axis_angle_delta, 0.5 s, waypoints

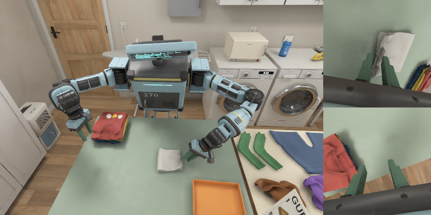R 490 -323 209, 3 14 -99, 98 -18 1, 44. L 479 178 44, 5 -61 -79, 4 -79 61, 19. Base. Camera 1082 93 869, -78 -6 -62, -7 100 -1

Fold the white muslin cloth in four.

left position: -0.3 0.1 1.2; rotation: 0.61 -0.18 -0.77 4.6; gripper: 2.2
base: 0.0 0.0 0.0
